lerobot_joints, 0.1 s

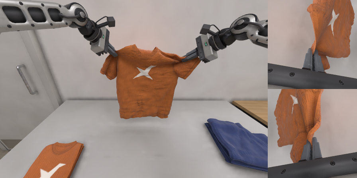R joints 116 48 -98 66 -58 56 -88, 641 -255 1281, 63 52 -58, 68 -2 73, 3. L joints 128 25 -116 65 -56 46 -68, 651 95 1305, 65 -44 -62, -68 2 -73, 3. Torso joints 467. Base. Head 0 27. Camera 131 0 1370, 89 0 -45, 0 -100 0
{"right_j1.pos": 115.9, "right_j2.pos": 47.8, "right_j3.pos": -97.9, "right_j4.pos": 65.7, "right_j5.pos": -58.4, "right_j6.pos": 56.5, "right_j7.pos": -87.6, "right_grip.pos": 3, "left_j1.pos": 128.2, "left_j2.pos": 25.4, "left_j3.pos": -116.1, "left_j4.pos": 65.4, "left_j5.pos": -56.0, "left_j6.pos": 45.9, "left_j7.pos": -68.3, "left_grip.pos": 3, "t1.pos": 466.8, "forward.pos": 0.0, "left.pos": 0.0, "turn_left.pos": 0.0, "pan.pos": 0.0, "tilt.pos": 27.0}

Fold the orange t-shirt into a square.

{"right_j1.pos": 112.1, "right_j2.pos": 45.6, "right_j3.pos": -96.7, "right_j4.pos": 61.5, "right_j5.pos": -57.8, "right_j6.pos": 53.2, "right_j7.pos": -92.2, "right_grip.pos": 5, "left_j1.pos": 125.2, "left_j2.pos": 23.1, "left_j3.pos": -117.3, "left_j4.pos": 61.1, "left_j5.pos": -54.6, "left_j6.pos": 42.5, "left_j7.pos": -72.1, "left_grip.pos": 5, "t1.pos": 466.3, "forward.pos": 0.1, "left.pos": 0.0, "turn_left.pos": 0.0, "pan.pos": 0.0, "tilt.pos": 26.9}
